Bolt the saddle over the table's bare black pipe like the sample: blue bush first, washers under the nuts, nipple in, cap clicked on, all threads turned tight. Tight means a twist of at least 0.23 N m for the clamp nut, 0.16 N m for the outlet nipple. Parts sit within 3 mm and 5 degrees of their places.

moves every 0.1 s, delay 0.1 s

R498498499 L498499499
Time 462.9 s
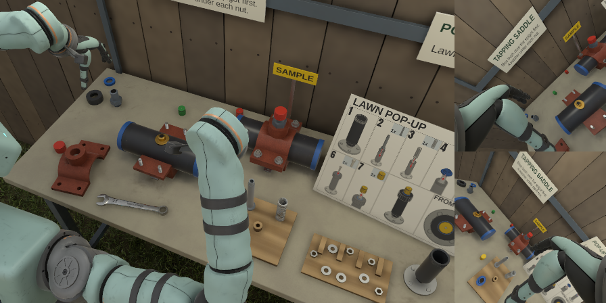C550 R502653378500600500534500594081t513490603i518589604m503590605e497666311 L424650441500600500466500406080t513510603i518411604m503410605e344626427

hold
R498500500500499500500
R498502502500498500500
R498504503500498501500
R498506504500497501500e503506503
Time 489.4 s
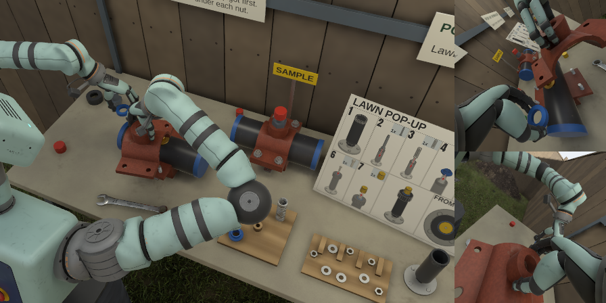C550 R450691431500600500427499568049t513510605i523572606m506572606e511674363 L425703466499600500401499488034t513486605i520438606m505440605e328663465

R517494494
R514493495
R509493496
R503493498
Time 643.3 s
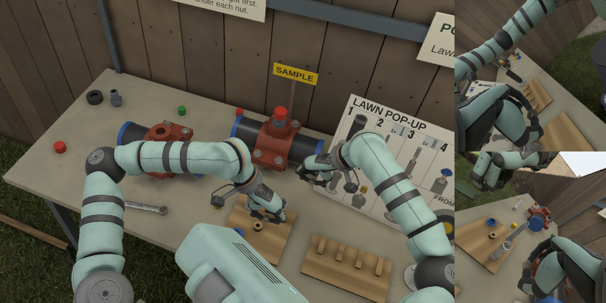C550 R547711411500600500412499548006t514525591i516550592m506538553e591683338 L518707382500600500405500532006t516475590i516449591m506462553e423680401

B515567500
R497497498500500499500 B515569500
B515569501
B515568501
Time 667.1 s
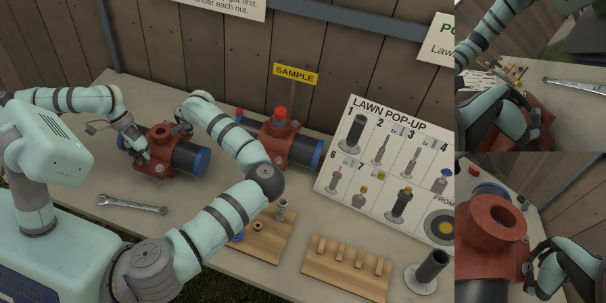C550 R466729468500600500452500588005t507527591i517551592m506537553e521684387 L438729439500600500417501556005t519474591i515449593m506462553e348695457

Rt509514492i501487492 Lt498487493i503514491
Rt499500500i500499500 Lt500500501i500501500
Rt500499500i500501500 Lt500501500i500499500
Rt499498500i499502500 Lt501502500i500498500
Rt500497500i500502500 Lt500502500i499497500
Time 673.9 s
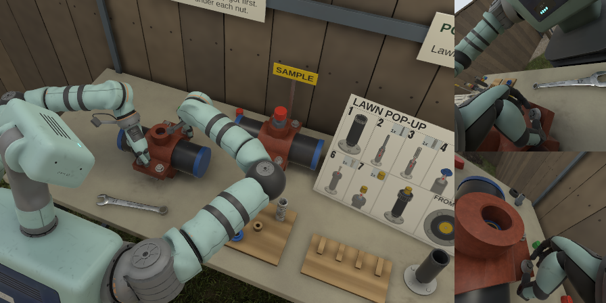C550 R467730468500600499463500593016t512520591i514559592m505537560e520682387 L438730438500600500438500578015t515480591i514442592m505463560e354696457

hold
Lm500500501
Rt501500500
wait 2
L499498499500488500500
L499498499500477500500
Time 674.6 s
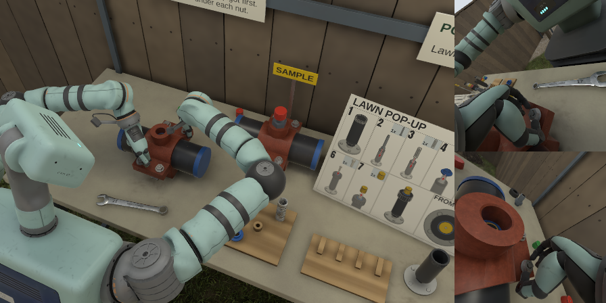C550 R467730468500600499463500593015t514520591i514559592m505537562e520682387 L438730438500600500436500577014t514479591i514442592m505463562e352695457

R499498499 L498499499500473500500
L498499499500472500500
L499498499500472500500
L500498500500475500500
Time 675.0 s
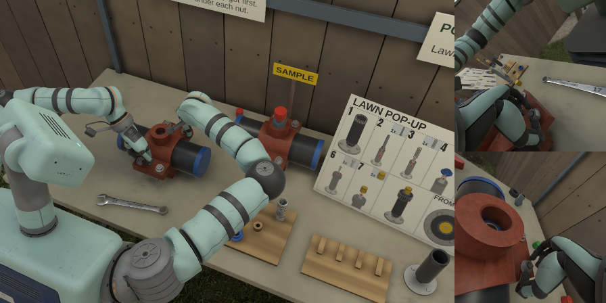C550 R467730468500600499463500593015t514520591i514559592m505537562e520682387 L437730439500600500410500544014t514479591i514442592m505463562e345692457

L500498499500485499500
hold
L499499499500499500500
hold
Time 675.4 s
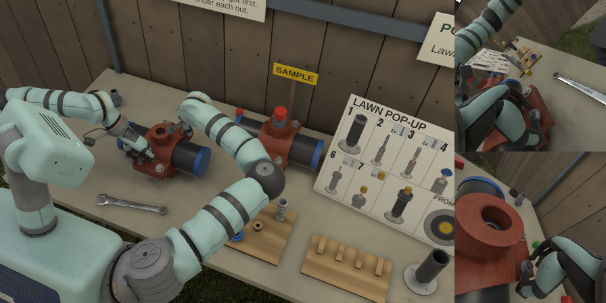C550 R467730468500600499463501593015t514520591i514559592m505537562e520682387 L437729439501600500404501527014t514479591i514442592m505463562e343691456

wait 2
Lt500495500i500505500
hold
Li500505500
Li501505500
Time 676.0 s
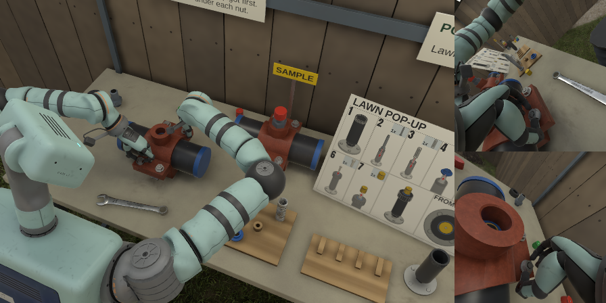C550 R467730468500600499463501593015t514520591i514559592m505537562e520682387 L437729439500600500404500526008t514476591i515446592m505463562e343691456

Lt500503500i501505500
L500499499i501505500
Lt501492496i501508495m500500499
Lt502481491i503516489m500500497
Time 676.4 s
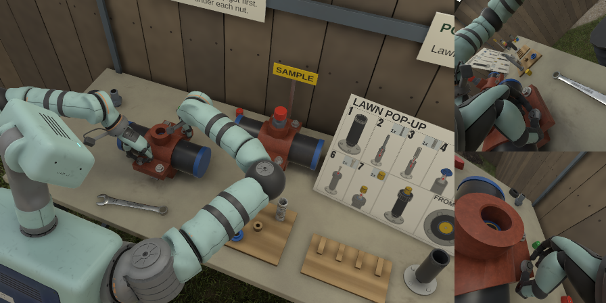C550 R467730468500600499463500593015t514520591i514559592m505537562e520682387 L438729439500600500404500526008t514477591i515450592m505463562e343691456

Lt503475486i505521483
Lt503477486i505521483m500500497
L499499499500504500500t503475484i505523481m500500497
L500499499500511500500
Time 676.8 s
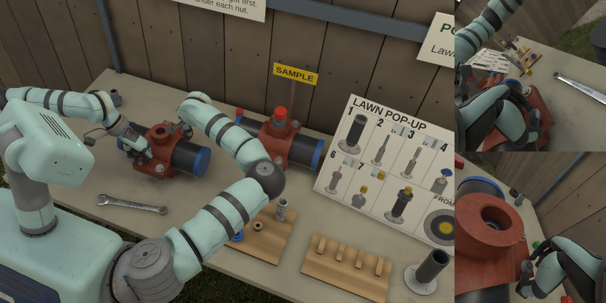C550 R467730468500600499463500593015t514520591i514559592m505537562e520682387 L437729439500600500404500527005t515474590i515449592m505463559e343691456

L500499499500516500500m500500497
L500499498500518500500
L500499498500518500500
L500500498500518500500i506524480m500500498
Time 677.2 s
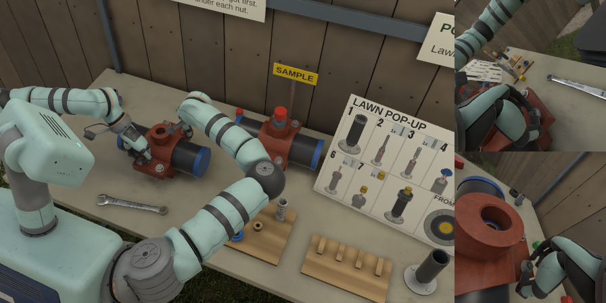C550 R467730468500600499463501593015t514520591i514559592m505537562e520682387 L437729439500600500413500549005t517474591i515449592m505463555e347693457

L500500497500517500500
L500500497500515500500
L500500497500512499500m500499499
L499500497500511499500
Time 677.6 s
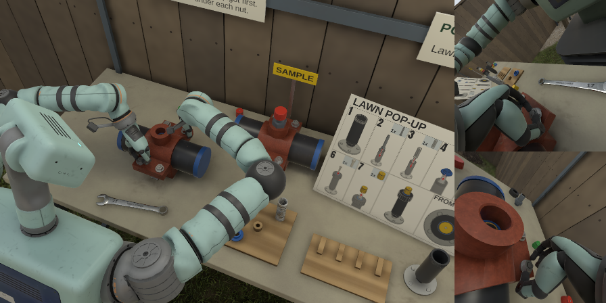C550 R467730468500600499463501593015t514520591i514559592m505537562e520682387 L438729439500600500426500567005t520474591i515449593m505463553e351694457

L499500497500510500500
L499500497500510500500
L499500497500510500500
L499500496500510500500t494476483i506524479
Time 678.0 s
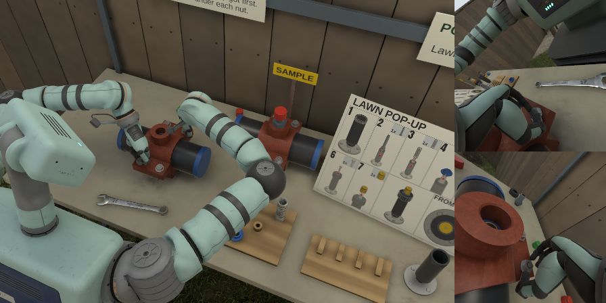C550 R467730468500600499463501593015t514520591i514559592m505537562e520682387 L438729439500600500436500577005t522474591i515449593m505462553e354695457

L498500496500508500500
L498500497500505500500
hold
L498500497
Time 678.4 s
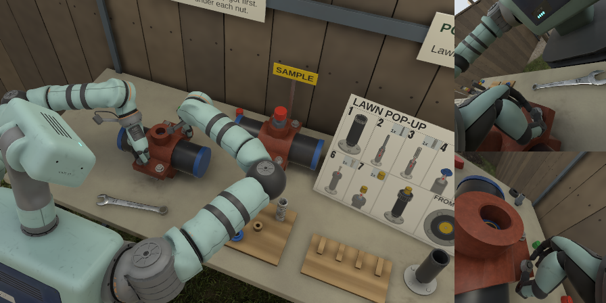C550 R467730468500600499463500593015t514520591i514559592m505537562e520682387 L438729439500600500442500582005t523474591i515449593m505462553e355695457

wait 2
Lt497487493i503514491
Lt501500500i500501500
Lt500501500i500499500
Lt500502500i500498500
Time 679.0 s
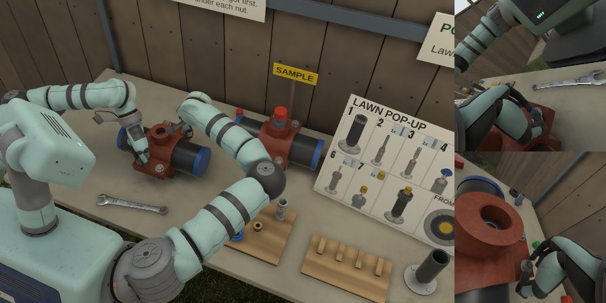C550 R467730468500600499463500593015t514520591i514559592m505537562e520682387 L438729439500600500443500582005t523474591i515449593m505462553e355695457

Lt500503500i500497500
Lt500503500i500497500
Lt496505500i499493499m500501503
Lt494504500i499495499m500501506
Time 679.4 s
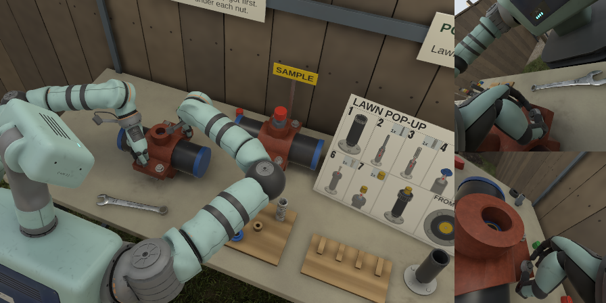C550 R467730468500600499463500593015t514520591i514559592m505537562e520682387 L438730438500600500443500582011t523477591i515445593m505462553e355695457

Lt493502500m500501506
Lm500500505
Lt497499500m500500504
Li500501500
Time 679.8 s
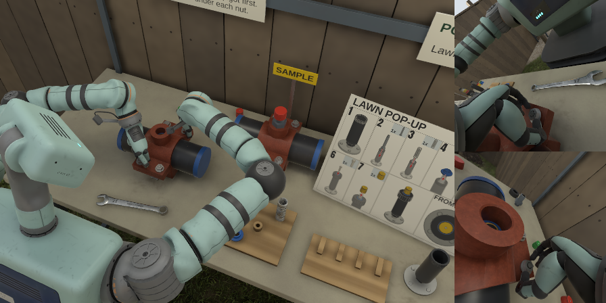C550 R467730468500600499463500593015t514520591i514559592m505537562e520682387 L438729438500600500443500582015t516480591i514441592m505464560e355695457

hold
Lt499500500
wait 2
Li500499500
hold
R499497499 L500497499
R499494499 L499494499
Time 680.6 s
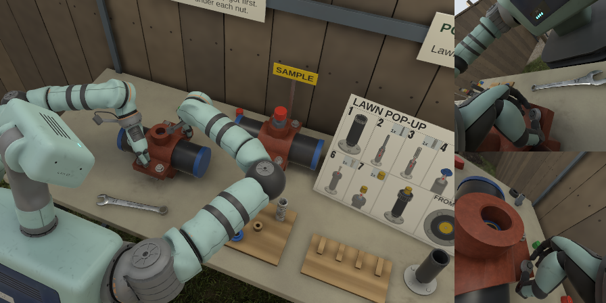C550 R467729468500600499463501593015t514520591i514559592m505537562e520682387 L438729438500600500443500582014t514479591i514441592m505464562e355695457

R500490499 L499490499
R500486499 L500486499
R502480496500502500500 L500479499
R506473492500504500500 L499470499
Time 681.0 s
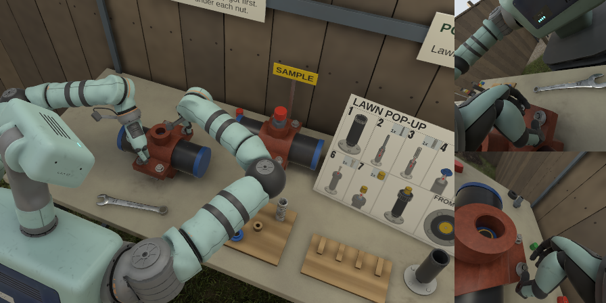C550 R467725468500600499463500593015t514520591i514559592m505537562e520680387 L438725438500600499443500582014t514479591i514441592m505464562e355693458

R510468489500505500500 L501462500
R512464488500507500500 L503456502
R512465488500507500500e504476487 L504460504500496500500
R511468489500506500500e502480490 L505473505500488500500
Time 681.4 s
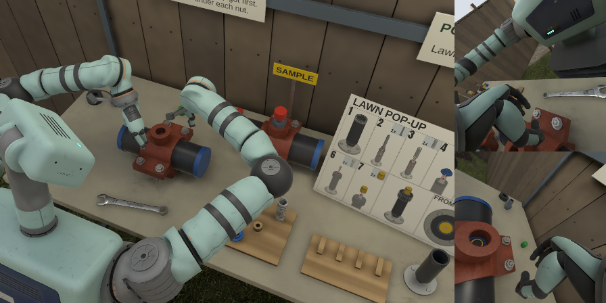C550 R473709463500600500473500596015t514520591i514559592m505537562e523669381 L439706440500600500441500581014t514480591i514441592m505464562e358681458

R509473491500505499500 L505483505500480500500
R506477492500504500500 L505487506500473500500
R504484494499503500500 L505490507500469500500
R502492497 L506493508501467499500
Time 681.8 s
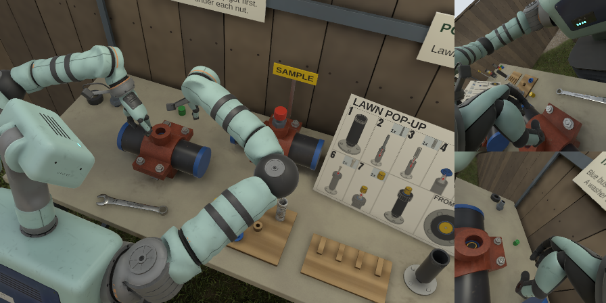C550 R476700460500600499479500598015t514520591i514559592m505537562e524664377 L442701443499600499415500553014t514480591i514441592m505464562e353675457

L508495508501467499500
L509496509500467500500
L508497508500469500500
L507498507500472499500
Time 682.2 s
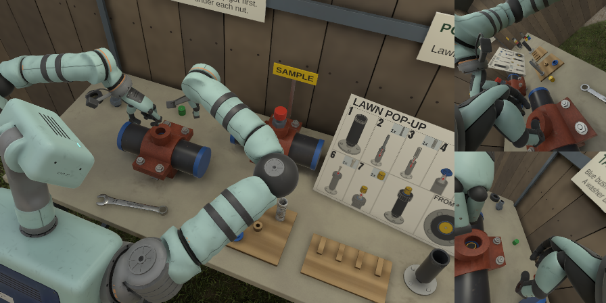C550 R476700460500600499479501598015t514520591i514559592m505537562e524664377 L445700447500600500400500507014t514480591i514441592m505464562e351668455

L505499505500480499500
hold
hold
hold
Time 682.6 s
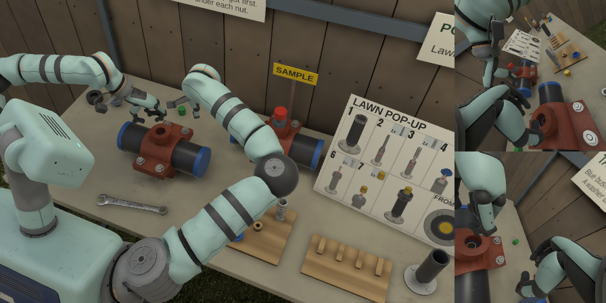C550 R476700460500600499479501598015t514520591i514559592m505537562e524664377 L447700449500600500401500489014t514480591i514441592m505464562e351665454

L499498499
hold
B499506500
B497516500
B495526500
B492536500
